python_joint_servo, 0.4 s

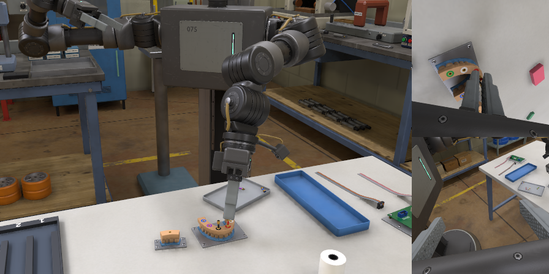R joints 76 64 -26 122 -65 51 -97, 377 -227 340, -8 90 -42, 99 13 10, 110. L joints 98 12 -113 43 -56 6 -135, 798 228 54, 46 -2 -89, 88 14 46, 6. Torso joints 605. Camera 1465 377 480, -89 -26 -37, -28 96 0
right.servo_j([1.324, 1.111, -0.459, 2.135, -1.137, 0.890, -1.693])
right.gripper.move(0.110)
left.servo_j([1.707, 0.208, -1.980, 0.753, -0.983, 0.112, -2.355])
left.gripper.move(0.006)
torso.move(0.605)

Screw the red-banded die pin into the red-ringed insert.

right.servo_j([1.326, 1.109, -0.461, 2.133, -1.139, 0.889, -1.694])
left.servo_j([1.781, 0.183, -2.251, 0.842, -0.816, 0.243, -2.999])
left.gripper.move(0.016)
